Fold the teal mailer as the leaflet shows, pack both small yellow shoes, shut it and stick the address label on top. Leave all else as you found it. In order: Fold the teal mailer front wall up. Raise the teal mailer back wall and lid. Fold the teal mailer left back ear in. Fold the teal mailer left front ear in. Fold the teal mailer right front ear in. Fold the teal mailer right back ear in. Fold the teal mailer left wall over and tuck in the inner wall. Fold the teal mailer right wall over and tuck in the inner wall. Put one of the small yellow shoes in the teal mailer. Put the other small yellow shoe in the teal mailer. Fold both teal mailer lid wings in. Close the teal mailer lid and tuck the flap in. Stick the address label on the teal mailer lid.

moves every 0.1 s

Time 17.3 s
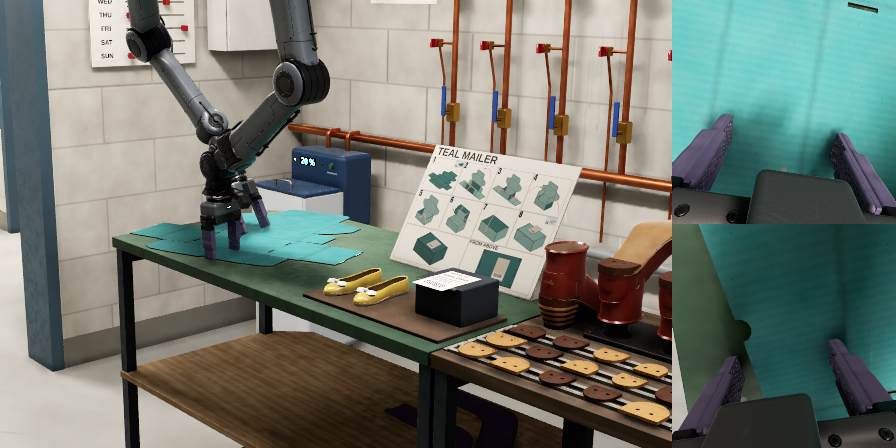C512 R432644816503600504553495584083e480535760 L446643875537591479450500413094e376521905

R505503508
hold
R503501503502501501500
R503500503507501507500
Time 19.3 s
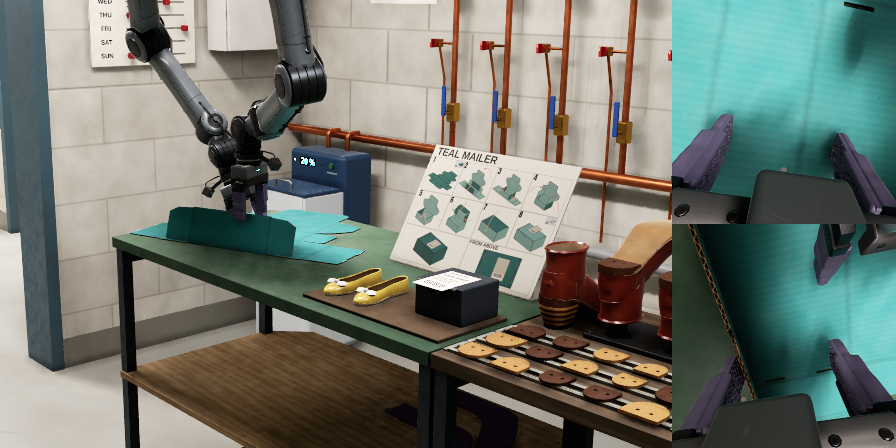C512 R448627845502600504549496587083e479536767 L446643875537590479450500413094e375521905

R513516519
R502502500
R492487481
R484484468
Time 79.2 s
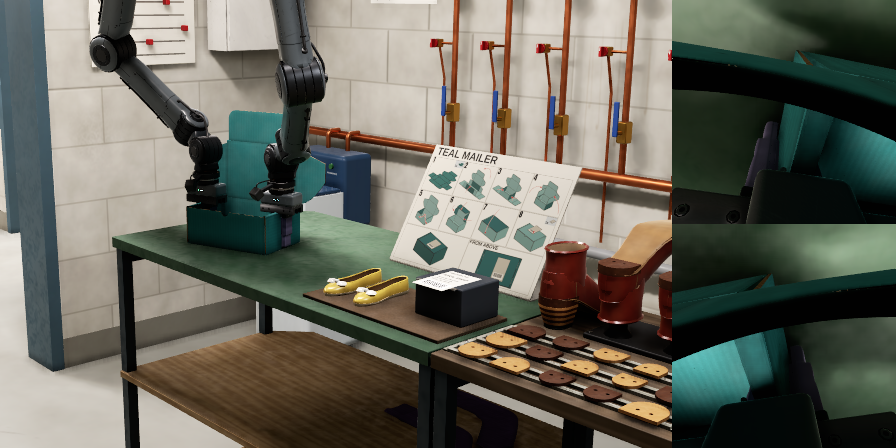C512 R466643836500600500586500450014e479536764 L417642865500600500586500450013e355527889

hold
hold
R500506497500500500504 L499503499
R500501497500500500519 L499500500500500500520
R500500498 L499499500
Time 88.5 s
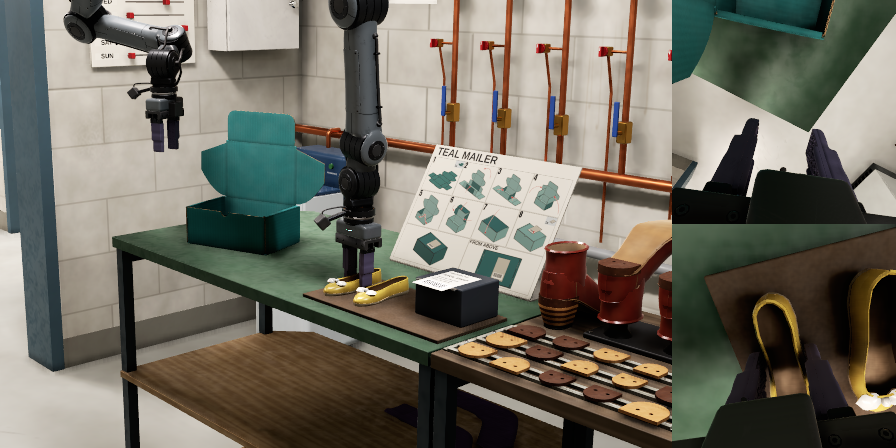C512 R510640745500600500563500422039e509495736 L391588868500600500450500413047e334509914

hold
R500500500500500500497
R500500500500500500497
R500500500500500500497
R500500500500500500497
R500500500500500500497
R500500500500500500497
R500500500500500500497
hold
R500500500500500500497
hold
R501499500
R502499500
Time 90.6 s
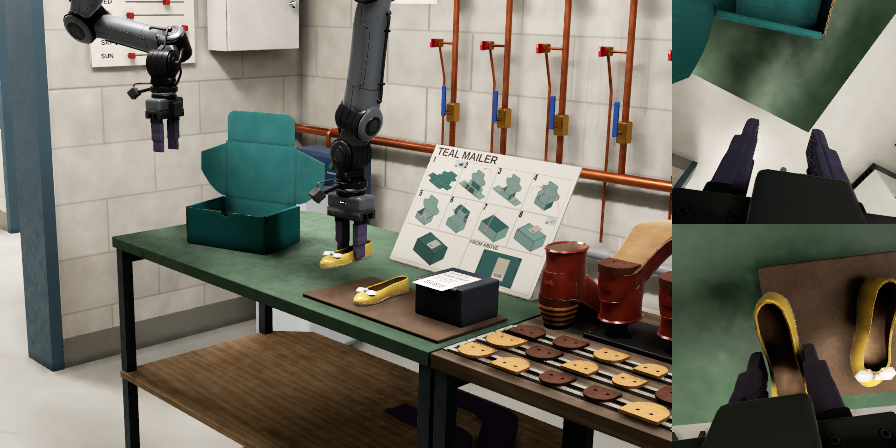C512 R506624753502600500573499432036e518481736 L391588868500600500450500413047e333509914

R477464535500482498500
R472475542500478498500
R468485547501475498500
R466493551501474498500
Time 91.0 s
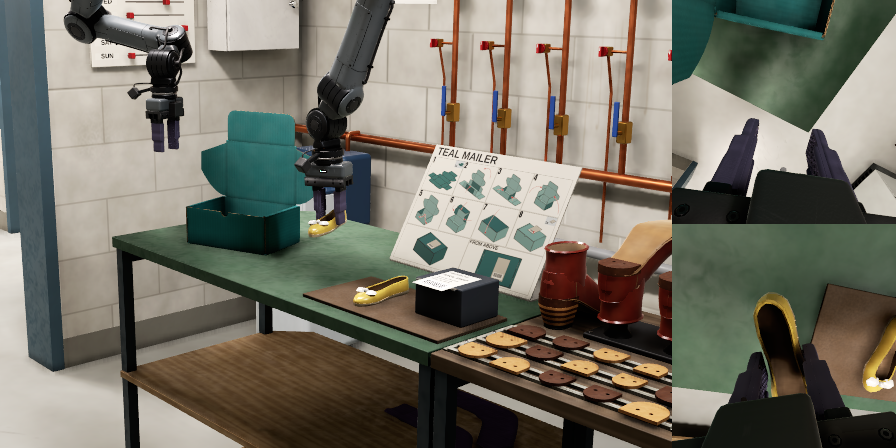C512 R494612771505600502591496459036e522478738 L391588868500600500450500413047e334509914

R466498551500473497500
R466500552500473497500
R466500552500473497500e482538509
R466499552501473497500
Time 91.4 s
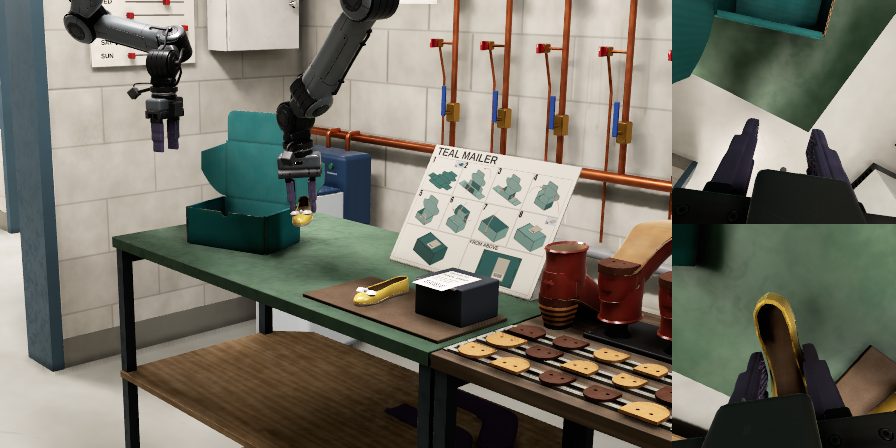C512 R479612794508600504600492500036e513494740 L391588868500600500450500413047e334509914

R466499552501473498500
R465499551500473498500
R466499552500472497500
R466499551500472497500
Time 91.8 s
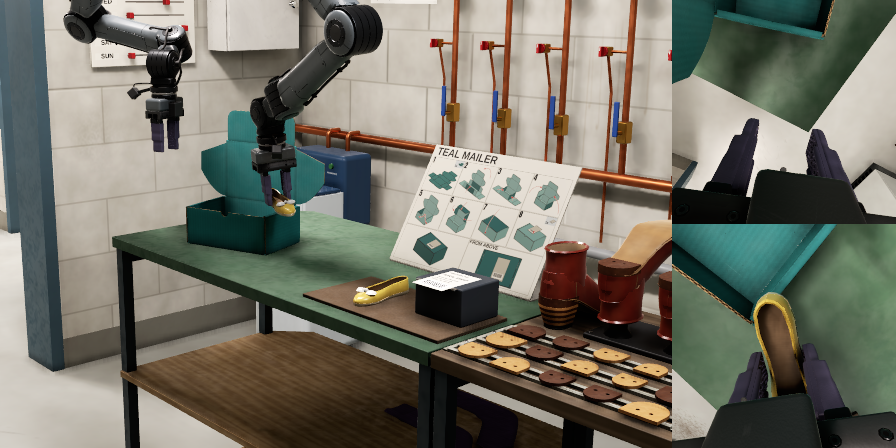C512 R463611817509599509591488541036e506511750 L391589868500600500450500413047e334509914

R466499551501473497500
R466499551501473497500
R466499550500474497500
R469499546500476498500
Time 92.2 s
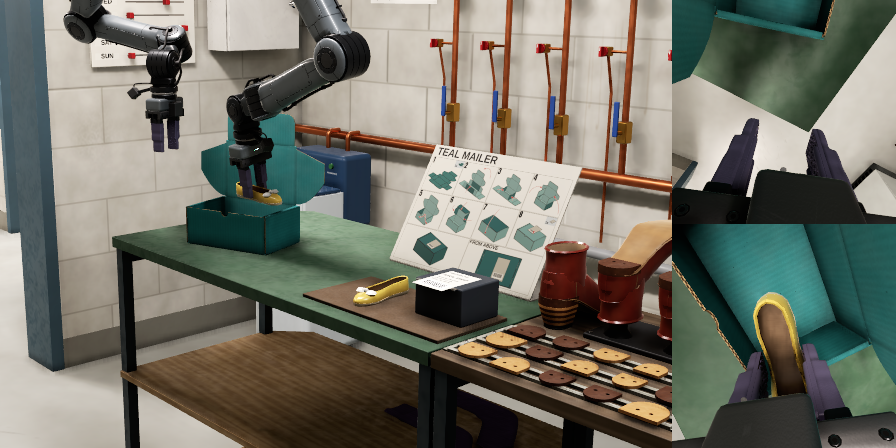C512 R448611840510599513566484574036e500524770 L391588868500600500450500413047e334509914

R473499539500480498500
R485499522500489499500
R495499507500496500500
hold
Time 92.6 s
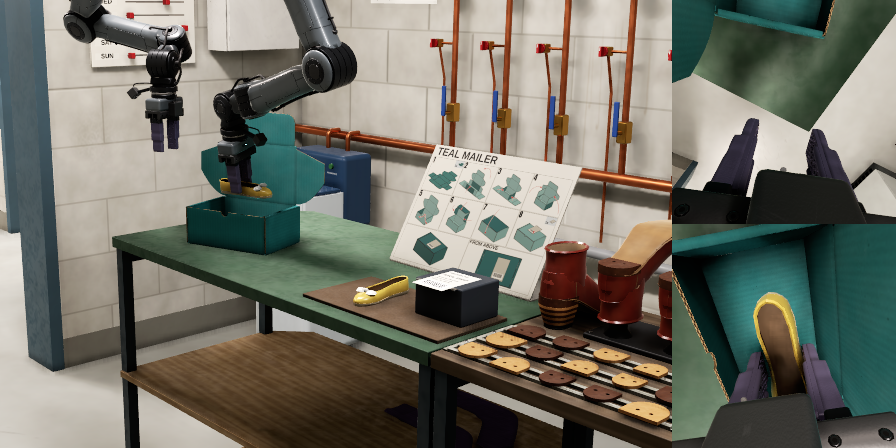C512 R441610851509598515550483585036e495529780 L391588868500600500450500413047e333509914

hold
R502514502
R503528504
R503537506
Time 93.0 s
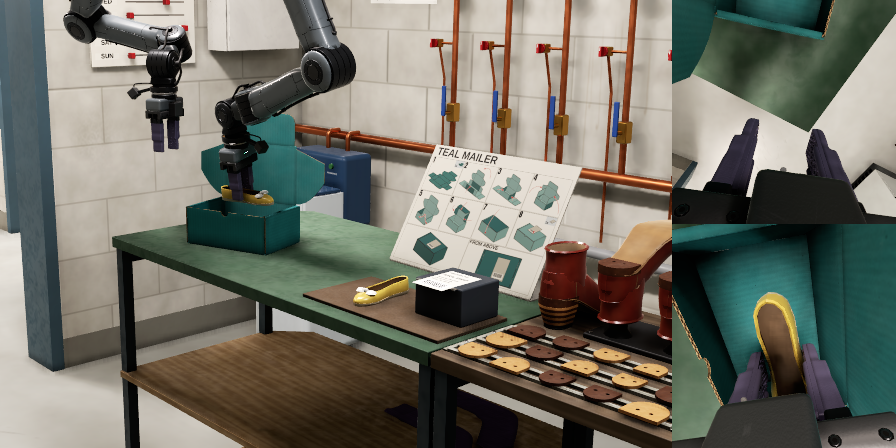C512 R441617851509599515550483585036e494530781 L391588868500600500450500413047e333509914

R503541507
R504543506
R504540506
R503529505
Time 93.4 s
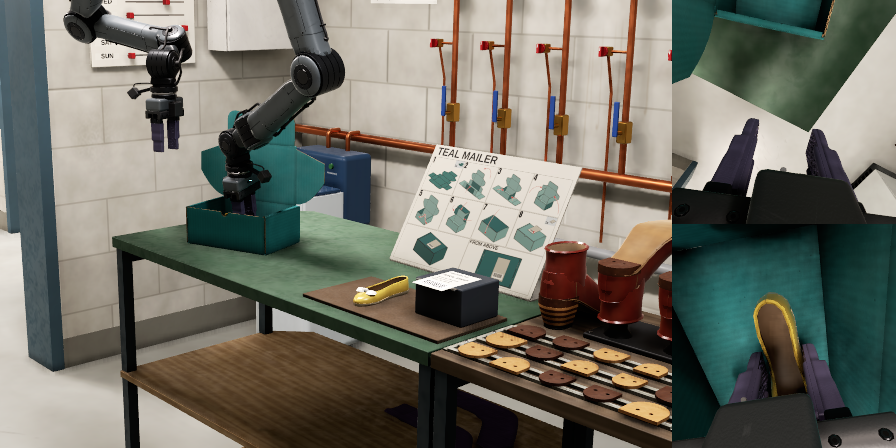C512 R443636854509598515550483585036e488533788 L391588868500600500450500413047e334509914

R501517503500500500510
R500507500
hold
hold
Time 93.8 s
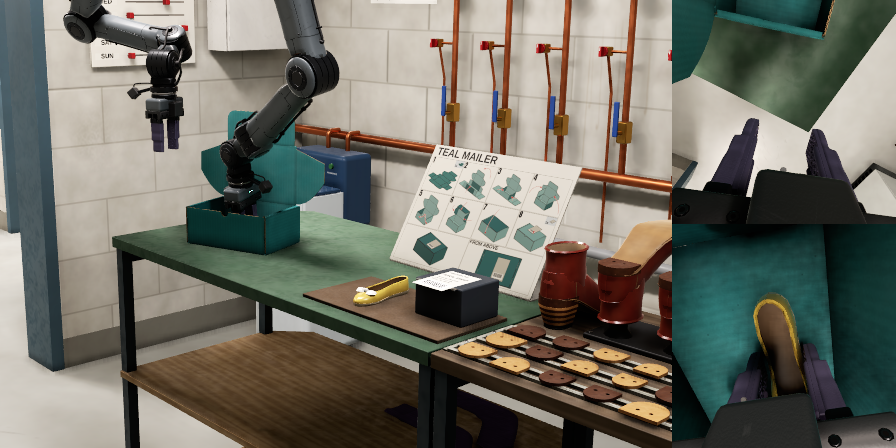C512 R443640855509598515550483585044e485533790 L391588868500600500450500413047e334509914

R500500500
hold
hold
hold
R499483497
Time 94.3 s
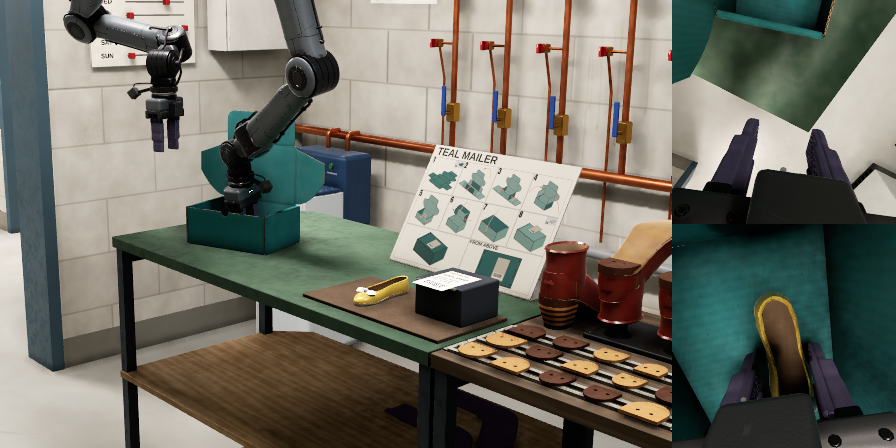C512 R443639855509598515550483585046e485533790 L391588868500600500450500413047e333509914

R497466495
R497457492
R497452491500501500500
R500452486500503500500
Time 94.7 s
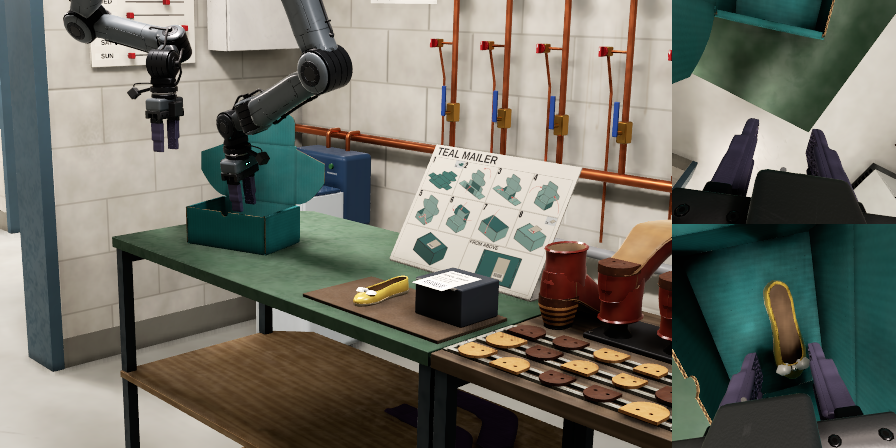C512 R442619851509598515551483584046e492530783 L391588868500600500450500413047e333509914

R507458477500507501503
R519476463500514502500
R530495450499520502505
R535504444499523502500e524473460
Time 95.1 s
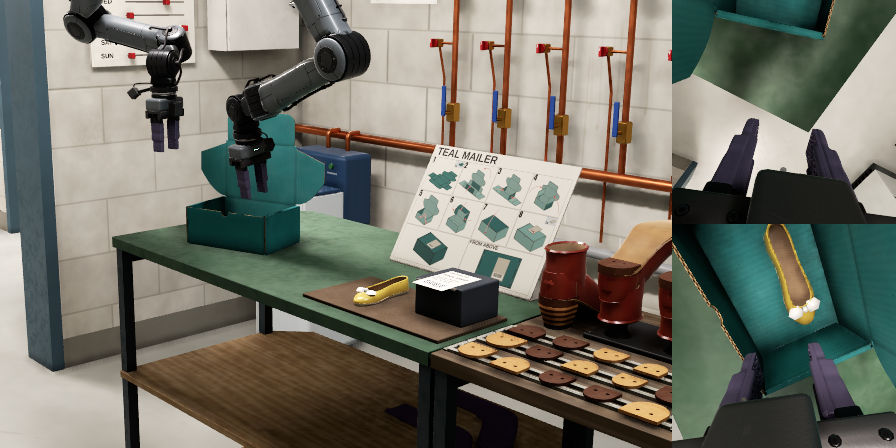C512 R451611833509599512570485570049e501523768 L391588868500600500450500413047e333509914

R535505445500523502507
R536505446500523502500
R535505445500523503500
R535505445500523503500
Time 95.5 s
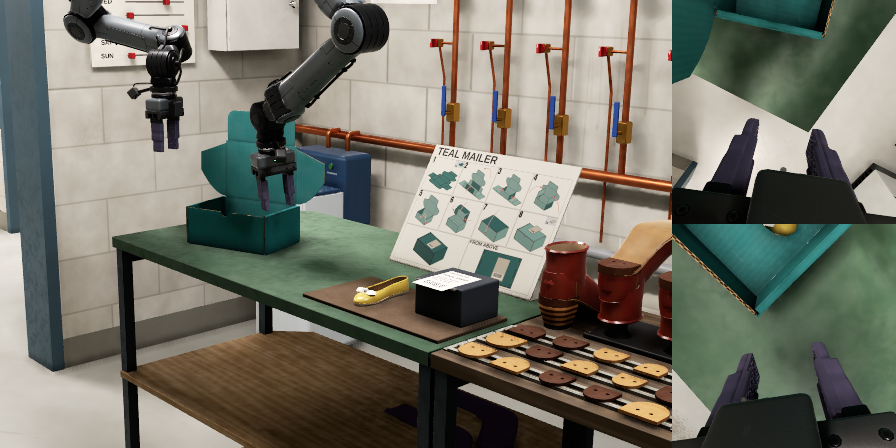C512 R467613809509599509590488541053e510508751 L391588868500600500450500413047e334509914

R535505445499523502505
R534506446499523502500
R534506446500523502500
R535505446500523502500
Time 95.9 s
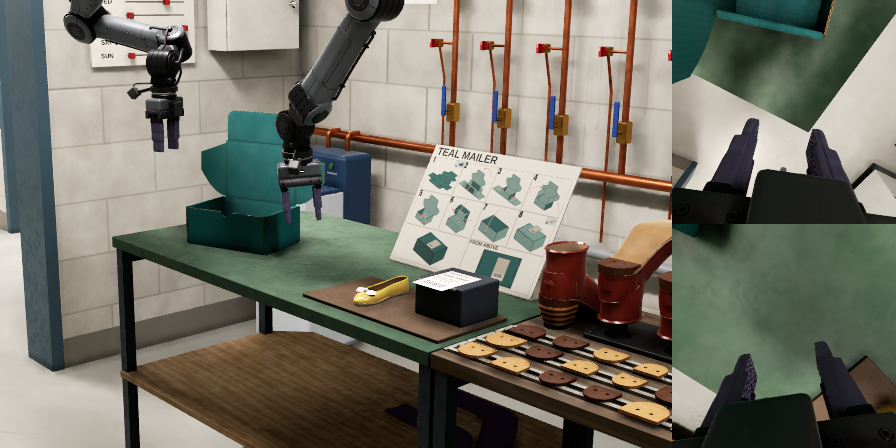C512 R482616784508600505599492507058e517492742 L391588868500600500450500413047e334509914

R535505446500523503504
R534505446499523503500
R534505445499523502500
R534505445500523502500
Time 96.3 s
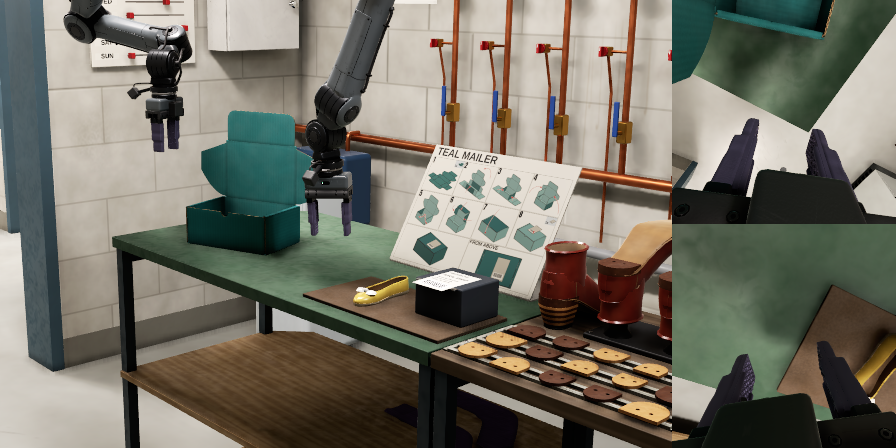C512 R498618760505600502596496471062e522480740 L391588868500600500450500413047e334509914

R534505446500523503504
R534505447500523503500
R533505447499522502500
R532505448499522502500
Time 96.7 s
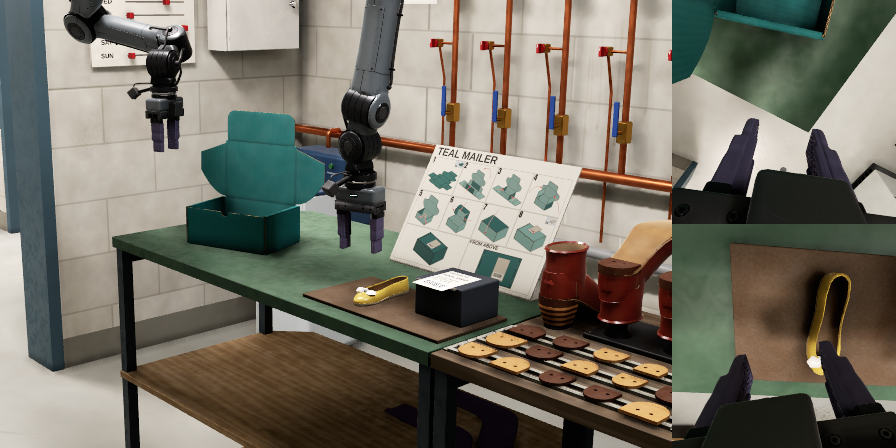C512 R513620736502600500580499440066e523476739 L391588868500600500450500413047e334509914

R529505454500520502500
R517502472500512501500
R505500491499504500503
hold
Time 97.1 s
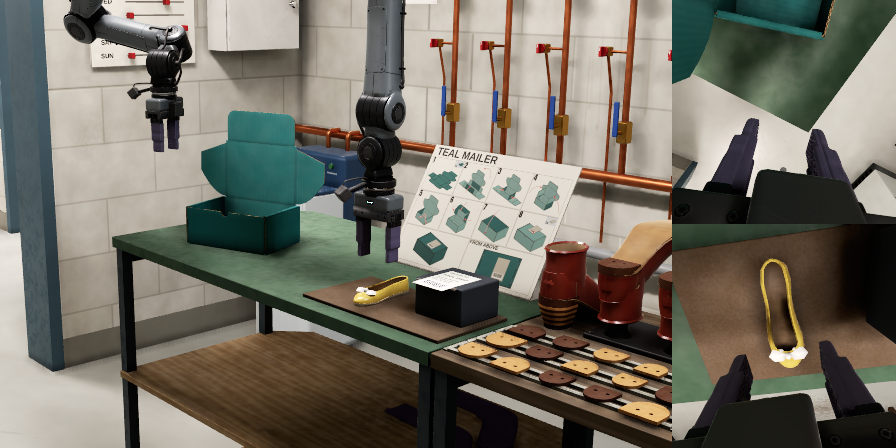C512 R519621726500600500570500429066e521476737 L391588868500600500450500413047e334509914

R500501501500499500500
hold
R499500500
hold
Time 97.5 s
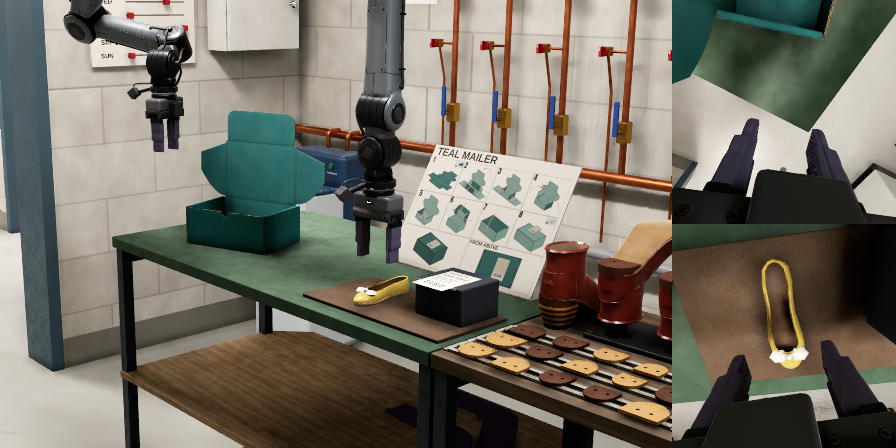C512 R519621726500600500571500429069e521477737 L391588868500600500450500413047e334509914

hold
hold
R506513505500501500500
R511527509500502500500
R511532511500503500500e487532504
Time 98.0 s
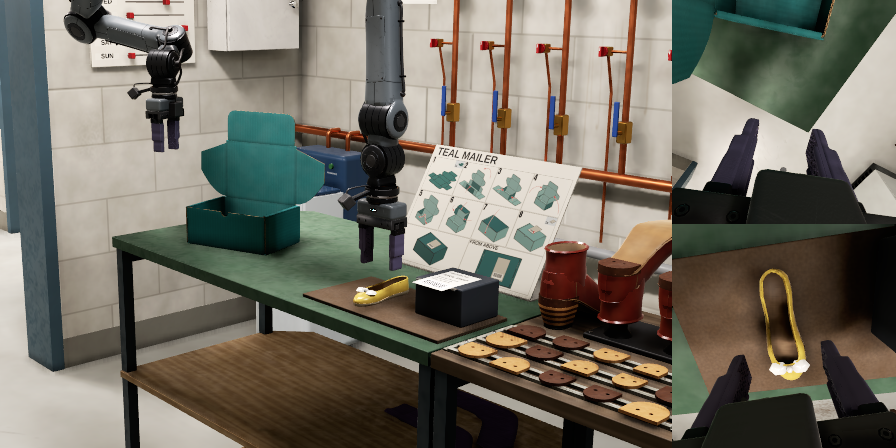C512 R522627728500600500570500428069e519482737 L391588868500600500450500413047e334509914

R509531507
R506527504
R501521501
R500511500
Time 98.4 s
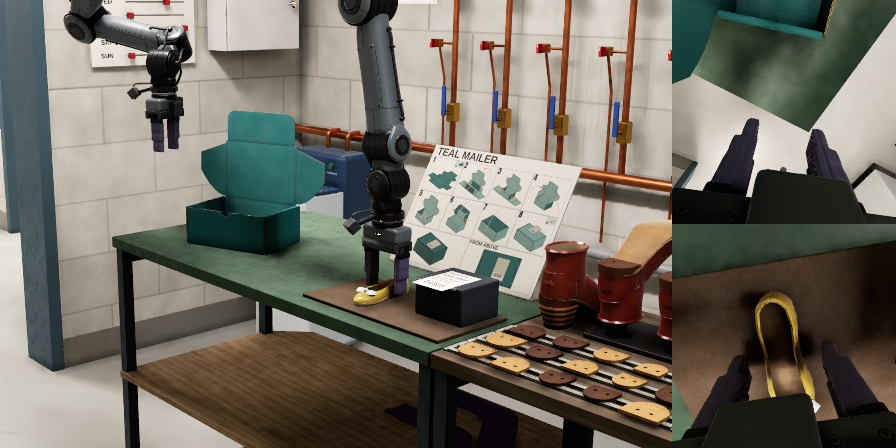C512 R524639730500600500568500427069e513495740 L391588868500600500450500413047e334509914

hold
hold
R500500500500500500497
hold
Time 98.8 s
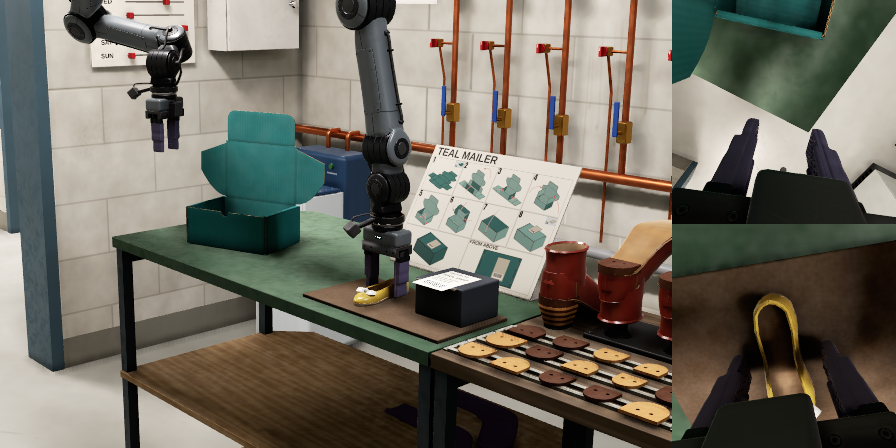C512 R524640730500600500568500427069e512496740 L391588868500600500450500413047e334509914

hold
hold
R500500500500500500497
hold
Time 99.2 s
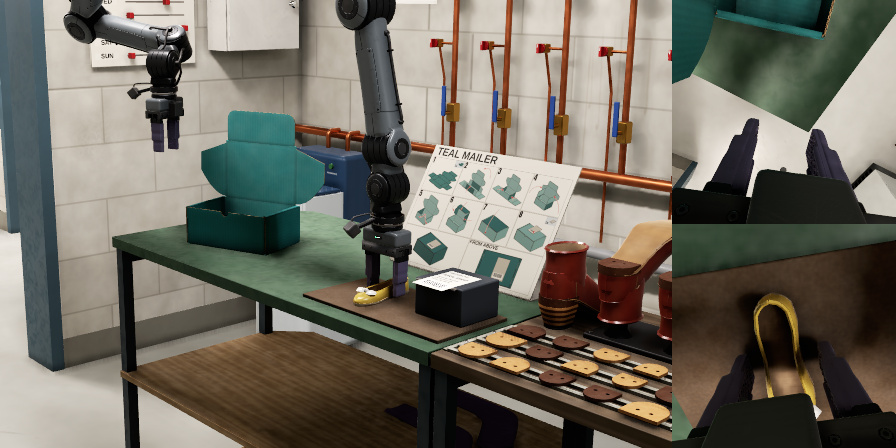C512 R524640730500600500568500427063e512496740 L391588868500600500450500413047e334509914

R500500500500500500497
hold
R500500500500500500497
hold
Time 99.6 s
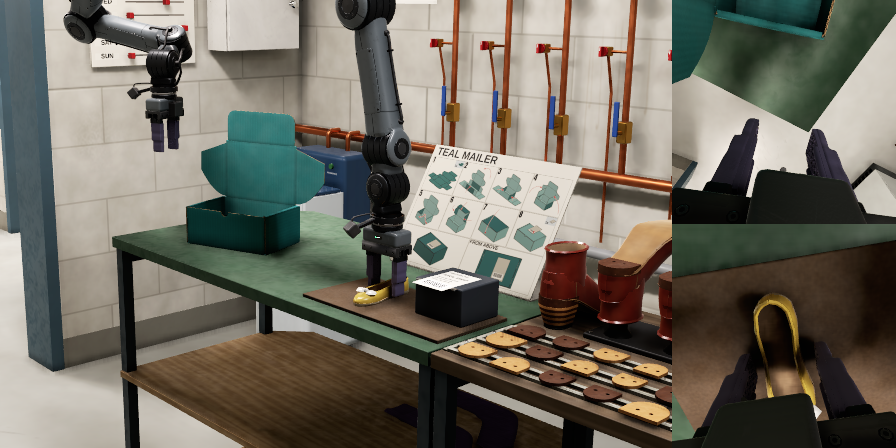C512 R524640730500600500568500427057e512496740 L391588868500600500450500413047e334509914

R500500500500500500497
hold
R500500500500500500497
hold
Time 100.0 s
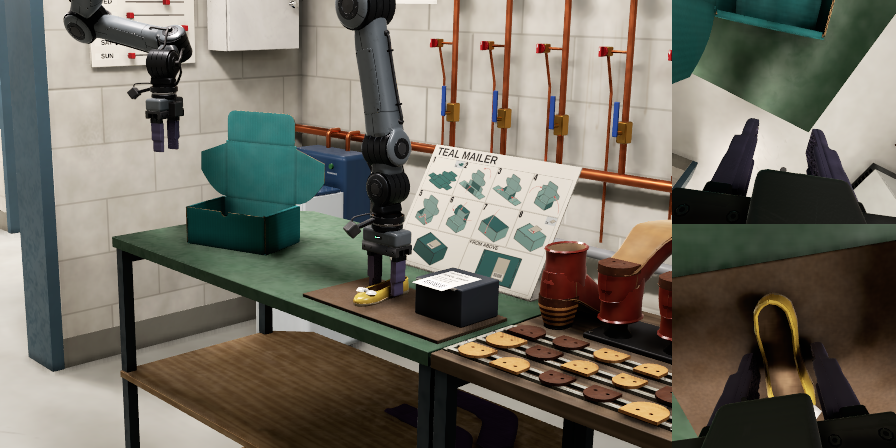C512 R524640730500600500568500427051e512496740 L391588868500600500450500413047e334509914

R500500500500500500497
hold
R500500500500500500497
hold
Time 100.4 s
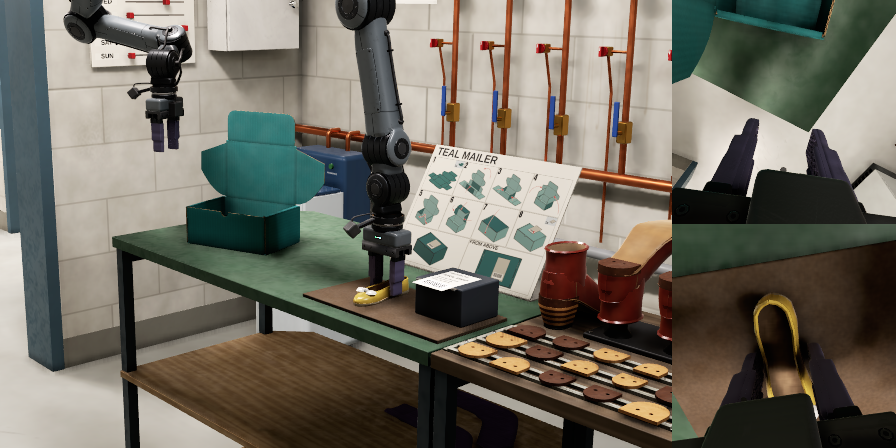C512 R524640730500600500568500427045e512496740 L391588868500600500450500413047e334509914

R500500500500500500497
hold
R500500500500500500497
hold
